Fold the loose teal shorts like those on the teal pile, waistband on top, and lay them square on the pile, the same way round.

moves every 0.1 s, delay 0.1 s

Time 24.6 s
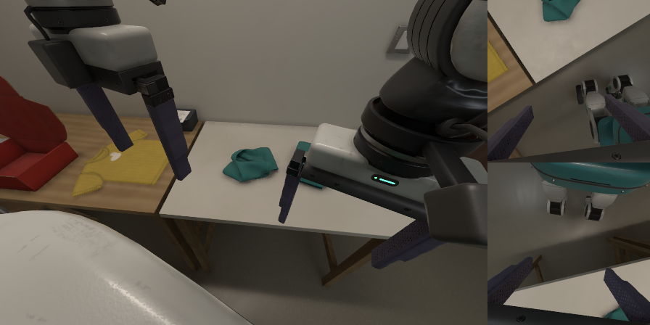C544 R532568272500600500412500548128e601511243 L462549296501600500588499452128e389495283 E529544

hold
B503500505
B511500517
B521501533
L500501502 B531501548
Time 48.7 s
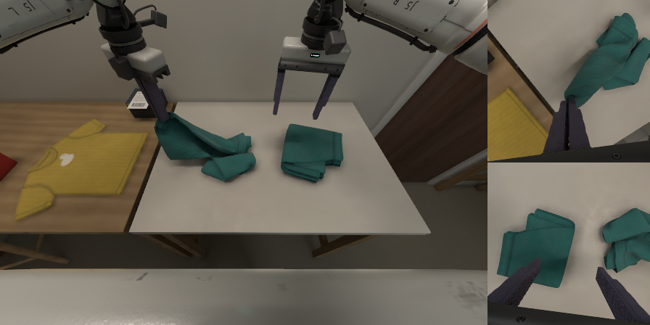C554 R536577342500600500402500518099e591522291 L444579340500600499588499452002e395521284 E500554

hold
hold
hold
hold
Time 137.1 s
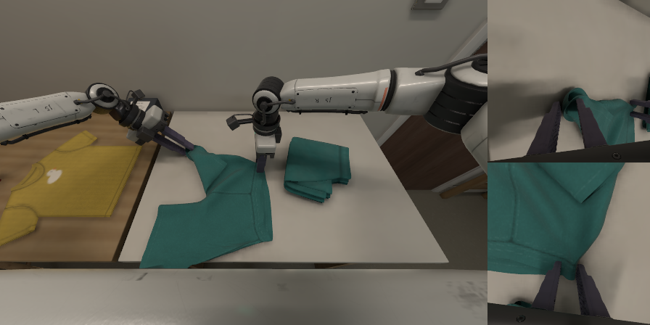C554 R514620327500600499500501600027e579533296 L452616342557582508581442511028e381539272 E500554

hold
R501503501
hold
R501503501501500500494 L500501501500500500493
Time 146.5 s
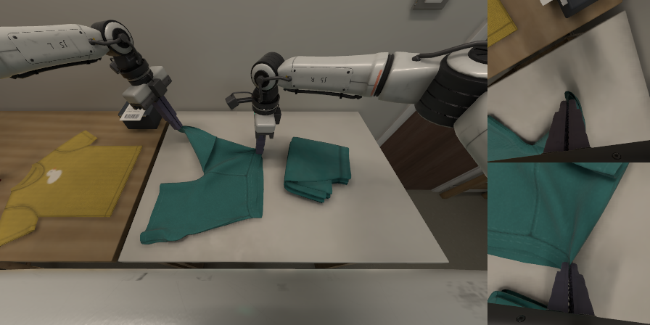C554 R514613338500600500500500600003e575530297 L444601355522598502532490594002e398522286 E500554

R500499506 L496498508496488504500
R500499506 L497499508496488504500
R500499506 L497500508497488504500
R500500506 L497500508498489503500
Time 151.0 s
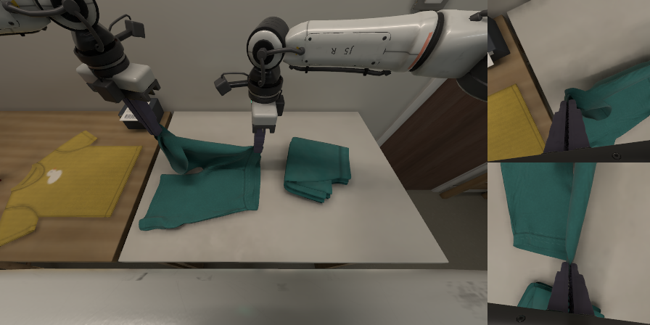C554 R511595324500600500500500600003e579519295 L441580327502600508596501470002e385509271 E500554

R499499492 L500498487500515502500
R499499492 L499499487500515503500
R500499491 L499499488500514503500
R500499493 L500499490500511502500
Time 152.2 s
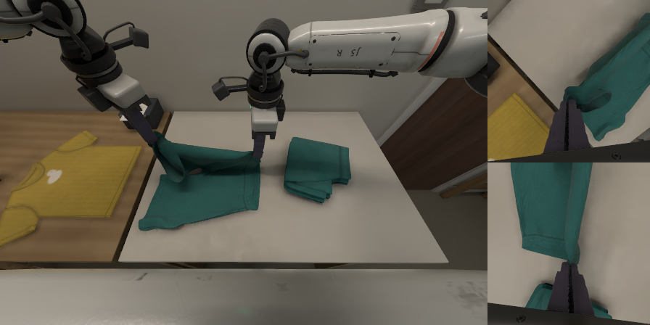C554 R510594320500600500500500600003e580518294 L441580320500600509583505444002e382510268 E500554

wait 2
R501502504 L501503507504500500500e500498499
R501505509 L502506514508500500500e499498498
R501506511 L502507517510500500500
R500506511 L501506518511500500500
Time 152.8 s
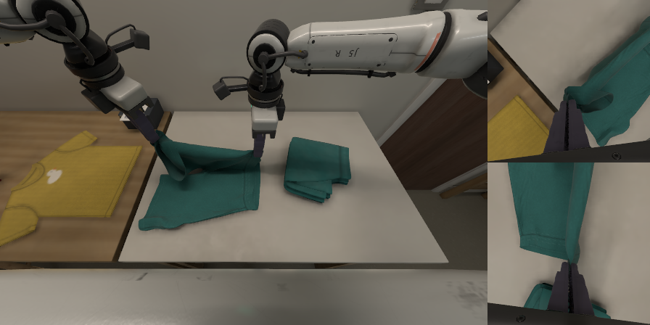C554 R510595321500600500500500600003e580519294 L441581323500599514583508444002e382509268 E500554

R500506510 L501507517511500500500
R501506510 L502507517510500500500
R501506511 L502507517510500500500
R501506511 L502506517510500500500
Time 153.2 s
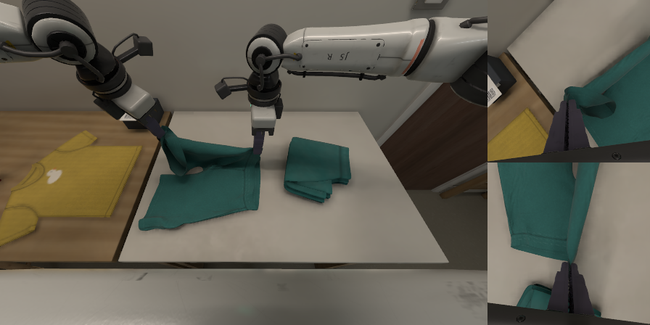C554 R511598327500600500500500600003e578522295 L442584331500595531583517447002e381512268 E500554

R501506510 L502506516510500500500
R501506510 L501507516510500500500
R500506510500499500500 L501507517510500500500
R500506511 L501506517510500500500
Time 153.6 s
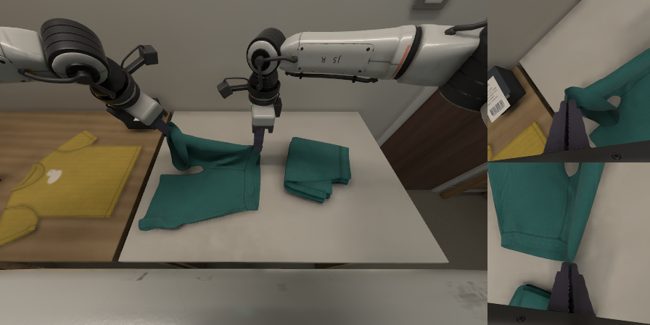C554 R511601331500600500500500600003e576524296 L443587339500589545583525450002e381514268 E500554

R501506511 L502506517510501500500
R501505510 L502505515510501500500
R500503506 L501503509506500500500
R500501502
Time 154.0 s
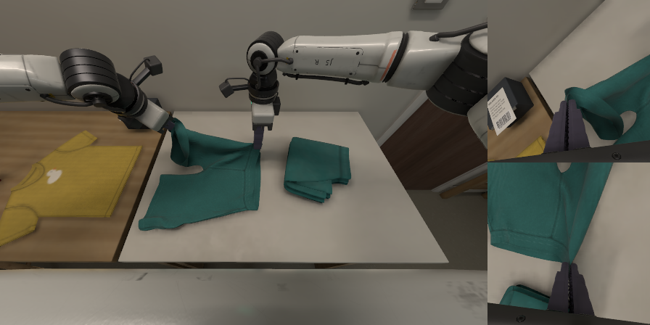C555 R511603335500600500500500600003e575525296 L444590345501583556583531453002e381517269 E500554

hold
L500500500501500500500
hold
hold
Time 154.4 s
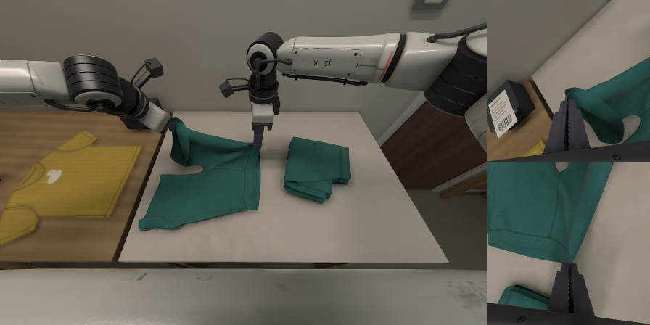C554 R511603336500600500500500600003e574525297 L444590346501582558583532454002e380517269 E500554

hold
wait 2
R500504504 L497504504
R501508509 L496508509
R501511511 L496510511
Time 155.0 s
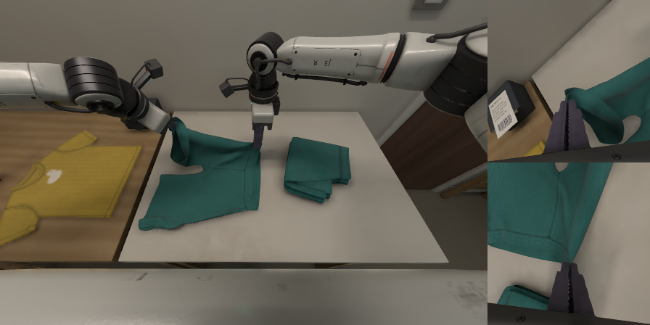C554 R511604336500600500500500600003e574526297 L443590346501582558583532454002e380518269 E500554

R501511511 L496510511
R501510510 L495510510
R501509509 L496509509
R501506506500501500500 L497505506e503498503
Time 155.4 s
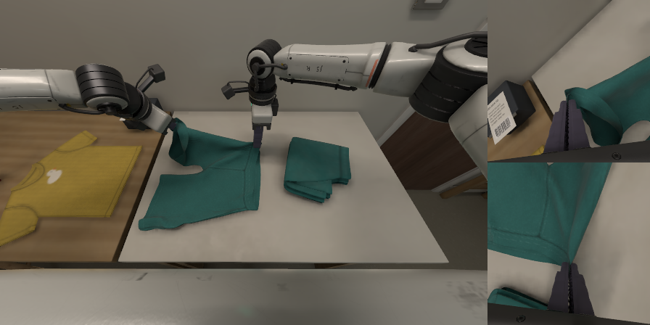C554 R512608341500600500500500600003e571529297 L442595351501582558583532454002e381520271 E500554

hold
hold
hold
hold
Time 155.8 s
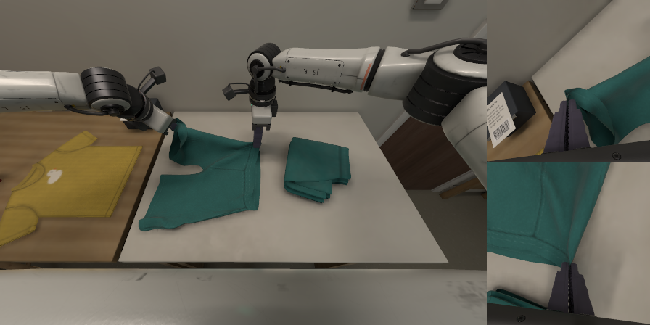C554 R512610342500600500500500600003e571530298 L441597352501582558583532454002e382519272 E500554

hold
L499500500500499501518
hold
L500500500500500500500
hold
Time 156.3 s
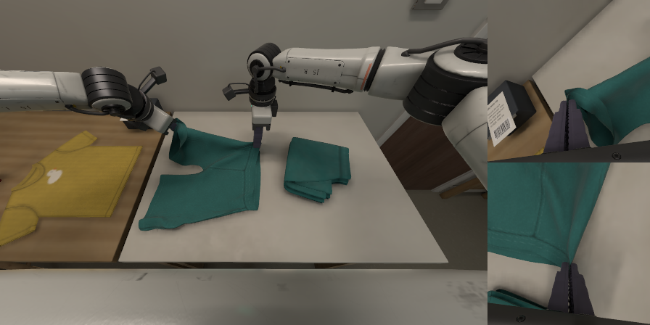C554 R512610342500600500500500600003e571530297 L441597352500582558583532455004e382519272 E500554

L500500500500500500520
hold
hold
hold
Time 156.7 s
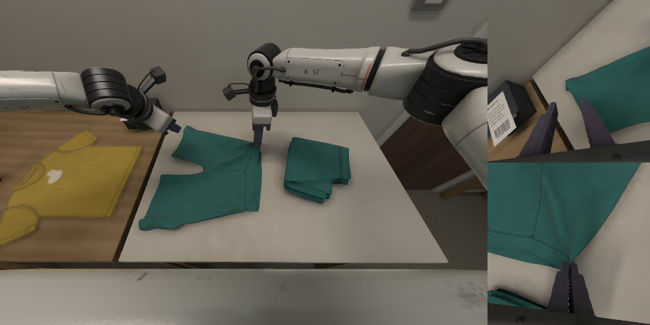C554 R512610342500600500500500600003e571530297 L441597352500582558583532455040e382519272 E500554

hold
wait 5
L497490498497495497500
L493480497494490494500
R500500500 L492478497492488493500
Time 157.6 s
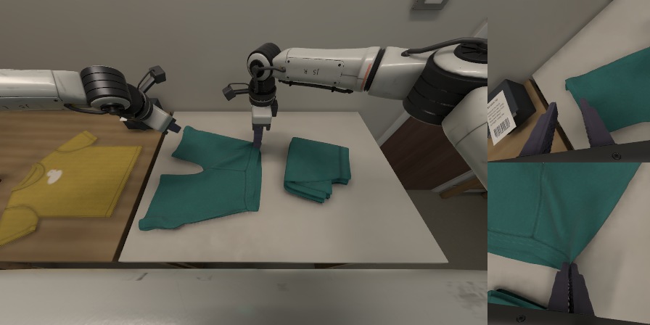C555 R512610342500600500500500600003e571530297 L440595352500583556585530456040e382519271 E500554

L494484496492488492500
L496491498494487493500
L496496499496485495500
L498499500497485496500
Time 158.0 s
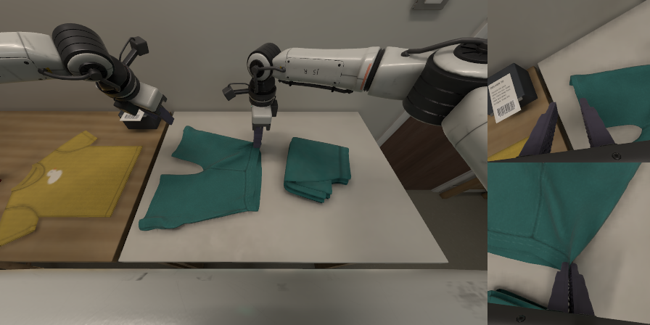C554 R512610342500600500500500600003e571530298 L438588351500588547594516471040e382516270 E500554

L497501500497485496500
L497501500497485496500
L498501500497485496500
L498501500497485497500
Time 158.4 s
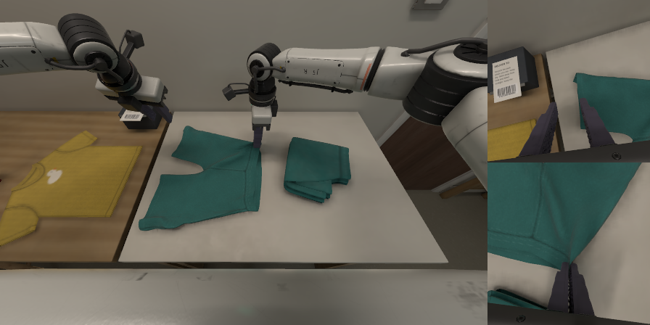C554 R512610342500600500500500600003e571530297 L436588351495591542600508495040e385515273 E500554

L498501500497485497500
L498501500497484496500
L498501500498484496500
L498500500498485496500e507496505
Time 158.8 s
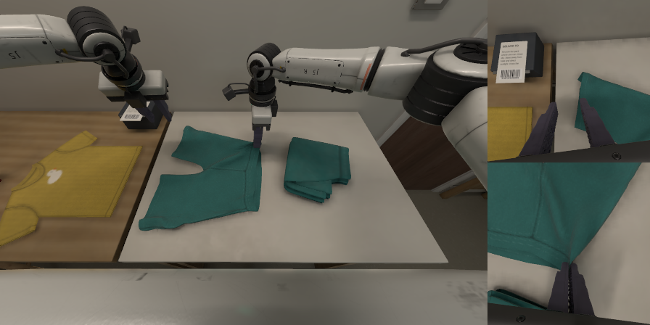C554 R512610342500600500500500600003e571530297 L435588351491593536599504516040e387515276 E500554

L499500501497485496500
L499500501497485496500
L499502501497485497500
L499502501497485497500
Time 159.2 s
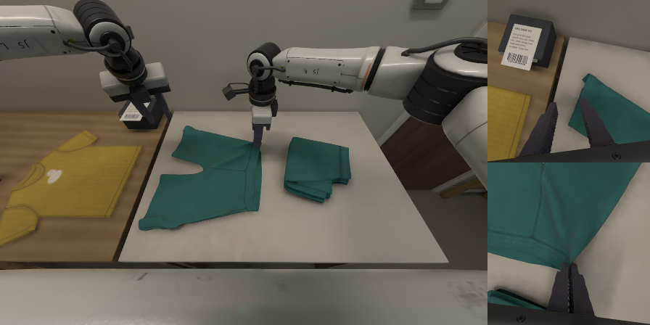C554 R512610342500600500500500600003e570530297 L435588351489595530592499538040e390514278 E500554

L500501501497485496500
L500501501498485496500
L500501502498485496500
L501501502497485496500
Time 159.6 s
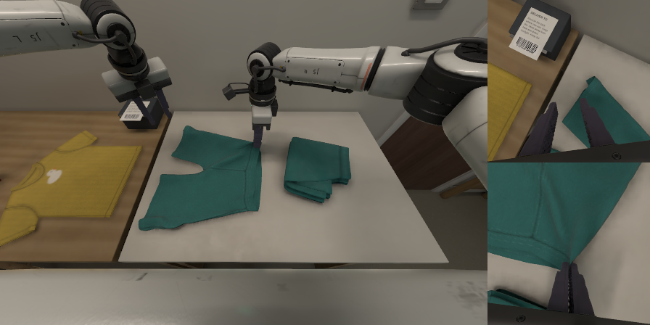C554 R512610342500600500500500600003e571530297 L435589351488596523581496558040e393514280 E500554

L501501502497485496500
L501502503497485497500
L501502503497485496500
L502502503498485496500
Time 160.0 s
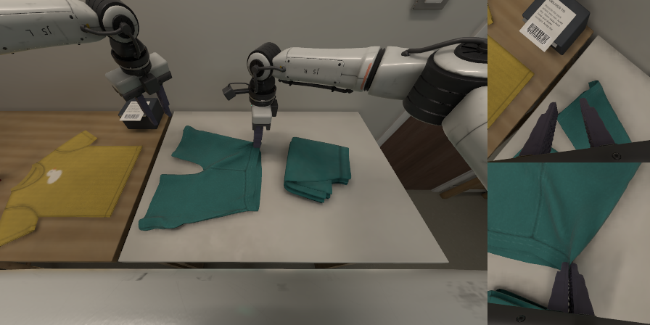C554 R512610342500600500500500600003e571530297 L435589353489598515563495578040e397516284 E500554

L502502504498484496500
L503502505497484496500
L503502505497485497500
L503502505497485497500
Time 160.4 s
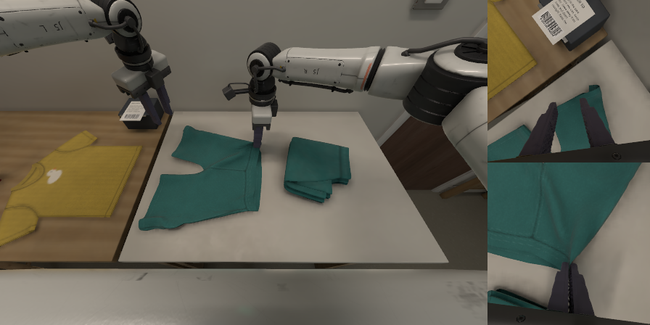C554 R512610342500600500500500600003e571530297 L436590354492599510545495589040e400517286 E500554

L503503505498485496500
L503503506498485496500
L504503507498485496500
L505503507497485496500
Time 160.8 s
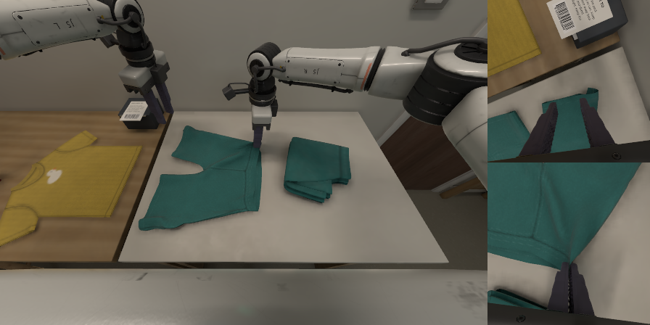C554 R512610342500600500500500600003e571530297 L437591357496600504523497597040e404518289 E500554

L504503507497486497500
L503502505499491498500
L501501502
hold
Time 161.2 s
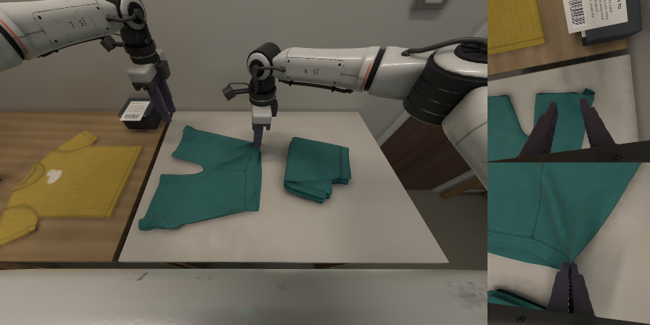C555 R512610342500600500500500600003e570530297 L439592359500600500504500600040e408521291 E500554

hold
L509505505500504500500
L519511509500507500500
L523514510500508500500
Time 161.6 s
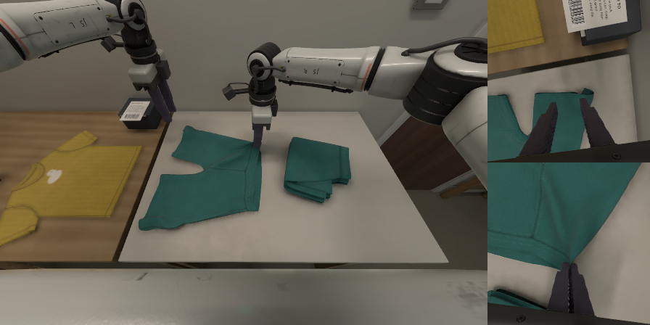C554 R512610342500600500500500600003e571530298 L440593360500600500506500600040e409521292 E500554

L520515509500508500500
L517515509500508500500
L516516508500508500500
L514517507501509500500
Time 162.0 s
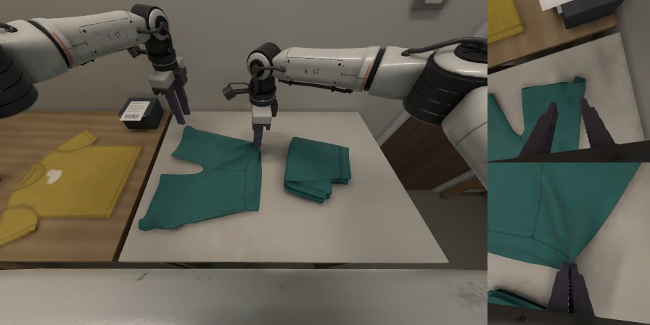C554 R512610342500600500500500600003e571530297 L449600364500600499518501598040e419526296 E500554

L512518505501509500500
L509517505500508500500
L507518504500508500500
L505519502500508500500
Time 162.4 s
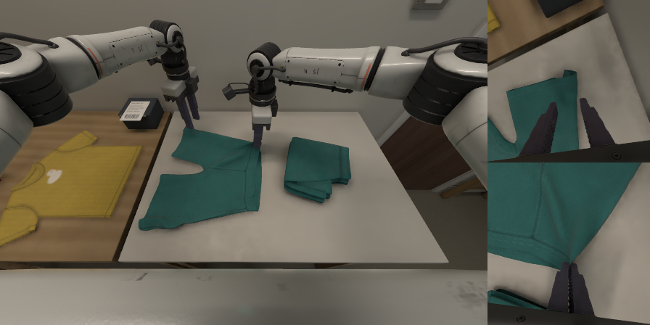C554 R512610342500600500500500600003e571530297 L454607367500600500530500595040e427531298 E500554

L503519501500507500500
L501520501
L500521500
L500517500
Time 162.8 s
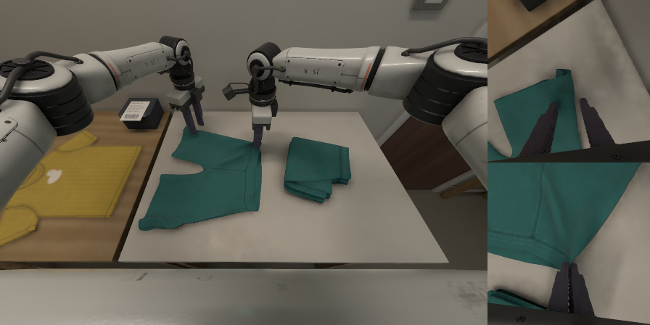C554 R512610342500600500500500600003e571530297 L456615367500600499539501592040e430536298 E500554

L500511501
L500505500
hold
L499502500
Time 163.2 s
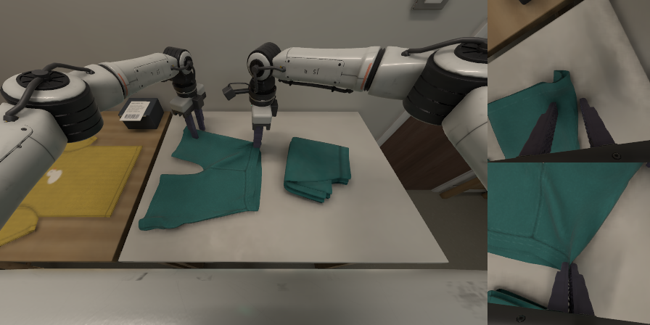C554 R512610342500600500500500600003e570530298 L456620368500600500539500592040e431539298 E500554

hold
L499502500500500500496
hold
hold
hold
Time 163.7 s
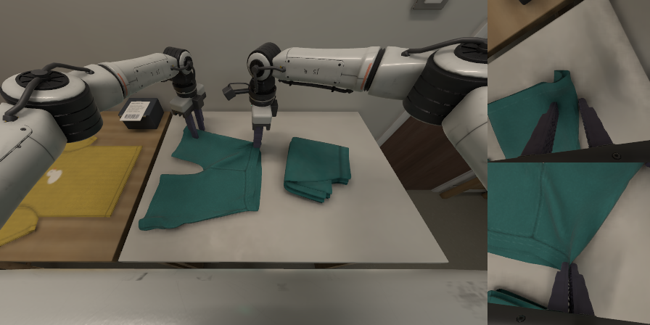C554 R512610342500600500500500600003e570530298 L456620367500600499539500592036e431539298 E500554

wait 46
L500502500501500500491
hold
hold
hold
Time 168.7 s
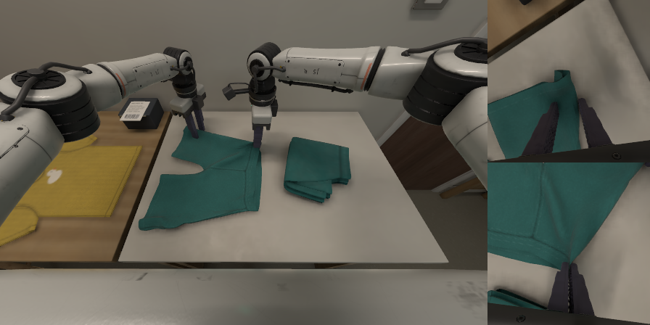C554 R512610342500600500500500600003e571530298 L456620367500600500539500592036e430538298 E500554

hold
hold
L500502501500500500495
hold
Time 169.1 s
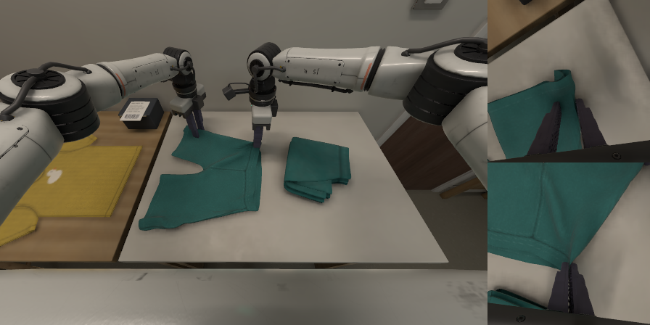C554 R512610342500600500500500600003e571530298 L456620367500600500539500592027e430538298 E500554

L500502500
hold
L500502500500500500494
hold
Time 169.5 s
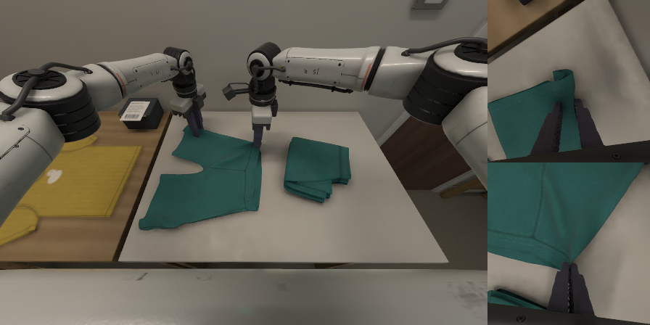C554 R512610342500600500500500600003e571530298 L456620367500600500540500592017e431538298 E500554

hold
hold
L500502500500500500493
hold
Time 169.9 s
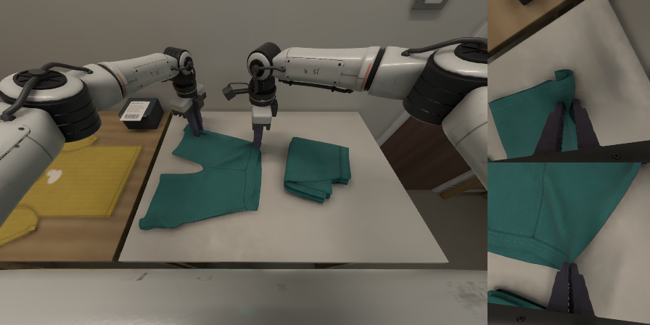C554 R512610342500600500500500600003e571530298 L456620368500600500540500592011e431538298 E500554

hold
hold
L499503500500500500496
hold
hold
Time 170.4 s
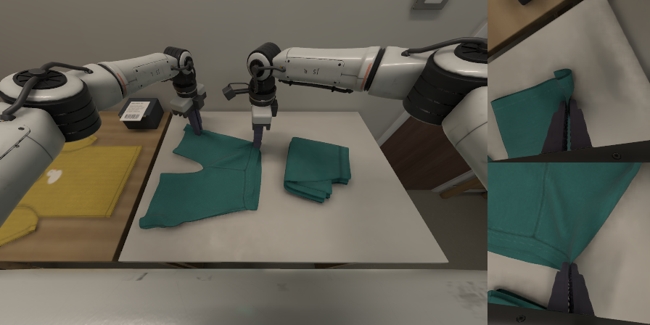C554 R512610342500600500500500600003e570530298 L456620368500600500540500592005e431538298 E500554

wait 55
R500498499500499500500 L498493497500498500500
R500495498 L497483494500497500500
R499492496501499500500 L498477492500496500495e483480499
R500492495501499499500 L499477491499496500500
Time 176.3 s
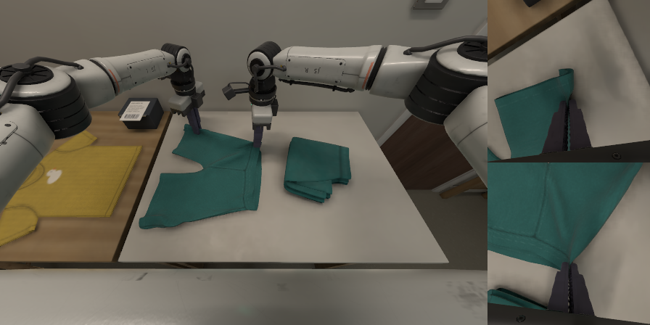C555 R512609342500600500499500600003e571529297 L456617366500600500538500593004e427536298 E500554

R500494495500498499500 L498479490499497500500
R500494495 L498481490500497500500
R499493495500499500500 L498482489500496500500
R499493494 L498482488499496499500
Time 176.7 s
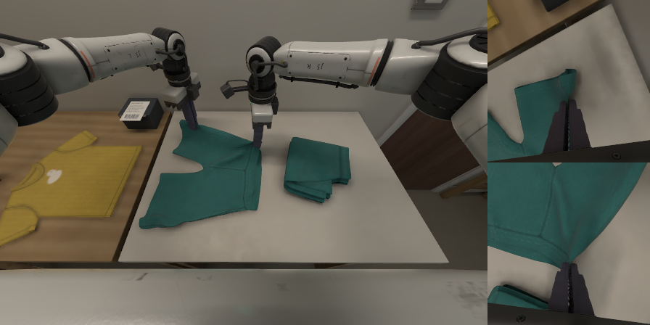C555 R512606340501600500497500600003e572527297 L455608362500600500533500594003e420528296 E500554

R499493493501499500500 L498482487499496499500
R499493493 L497483485500496500500
R500493492501500500500 L498483483500496500500
R500492491 L498483482500496500500
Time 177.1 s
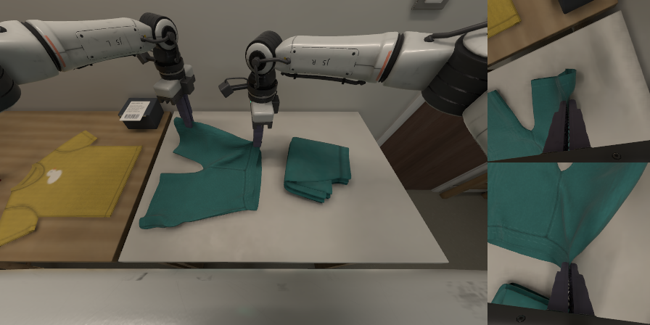C555 R511603337501600502496498600003e574525297 L454600356500600500527500596003e413523294 E500554

R499492490501500500500 L498484481499495500500
R498493490501500500500e504491498 L498485481499495500500
R499495490501500500500 L498488480499496500500
R499495489501500500500 L498490479500496500500
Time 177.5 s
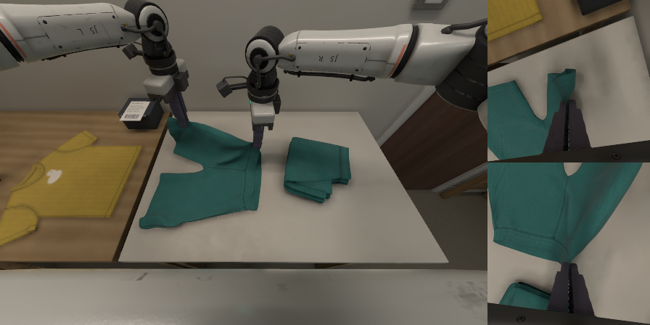C554 R511600333501600503496497600003e576522296 L453593348500600500520500598003e406518290 E500554

R499496489501500500500 L498492479500496500500
R499497489501500500500 L498494479499496500500
R499499489501500500500 L498497479499496500500
R499500488502500500500 L498500479500496500500e488494490
